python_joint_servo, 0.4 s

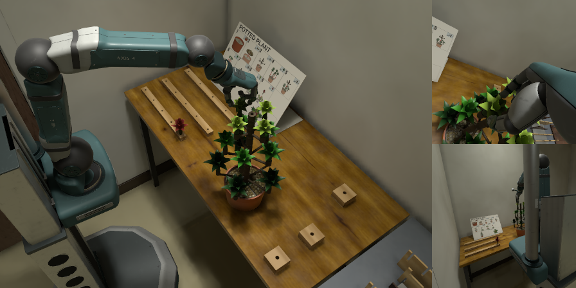R joints 17 -2 103 42 4, 538 -129 1189, 2 4 -100, 94 -35 1, 24, tips 15 20 124, 15 73 125, 7 44 73. Torso joints 598. Base. Camera 104 -806 1976, 29 56 -77, 88 -47 0
arm.servo_j([0.299, -0.041, 1.789, 0.740, 0.070])
arm.gripper.move(0.024)
arm.move_thumb(0.015, 0.020, 0.124)
arm.move_index(0.015, 0.073, 0.125)
arm.move_middle(0.007, 0.044, 0.073)
torso.move(0.598)
base.move(0.000, 0.000, 0.000)

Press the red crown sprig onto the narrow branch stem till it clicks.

arm.servo_j([0.287, -0.053, 1.704, 0.838, 0.066])
arm.gripper.move(0.030)
arm.move_thumb(0.015, 0.016, 0.124)
arm.move_index(0.015, 0.078, 0.125)
arm.move_middle(0.007, 0.044, 0.074)
